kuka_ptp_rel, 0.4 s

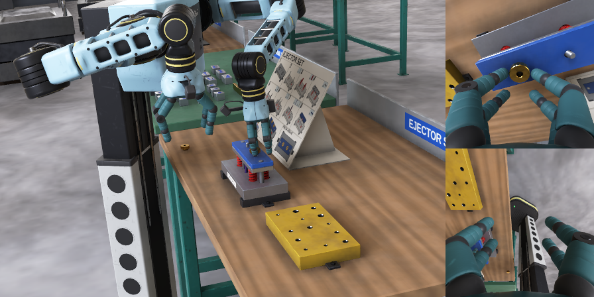R joints 99 118 -82 129 -75 107 -17, 245 -435 1117, -7 12 -99, -86 -52 0, 70, tips 19 -44 131, 19 43 131, -19 43 131, -19 -43 131. L joints 96 -3 -111 104 -94 70 -151, 313 -81 948, 8 2 -100, -20 98 1, 30, tips 18 23 131, 19 -23 131, -19 -23 131, -19 23 131. Torso joints 778. Base. Camera 702 -1615 1521, -29 90 -34, 96 28 -8

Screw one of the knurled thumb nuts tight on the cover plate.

R: GRIP(70.7)
L: PTP_REL {A1 -1.32, A2 0.45, A3 0.89, A4 -0.18, A5 2.44, A6 2.76, A7 42.84}
L: GRIP(29.7)
